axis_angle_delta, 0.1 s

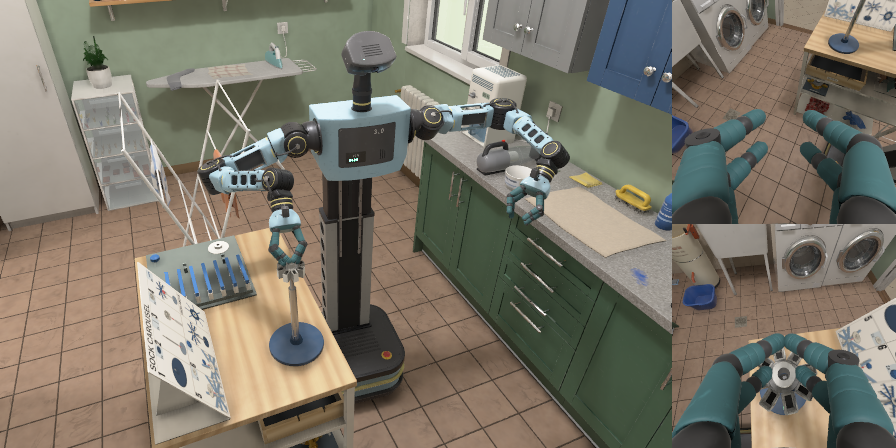R 508 -344 344, 73 -3 -68, -4 -100 0, 0, tips 19 -6 131, 19 7 131, -19 19 131, -19 -19 131. L 477 368 330, 38 -67 -64, -87 -49 0, 34, tips 18 25 131, 19 -25 131, -19 -25 131, -19 25 131. Base. Camera 1506 -496 1155, -79 22 -57, 27 96 -1

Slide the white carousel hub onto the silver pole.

right position: -0.1 0.0 -0.2; thumb: 0.0 0.1 0.0; index: 0.0 -0.3 -0.2; middle: 0.0 -0.4 -0.1; ring: 0.0 0.3 -0.1
left position: 0.0 0.0 0.0; gripper: 3.4; index: 0.0 0.0 0.0; middle: 0.0 0.0 0.0; ring: 0.0 0.0 0.0
base: 0.0 0.0 0.0
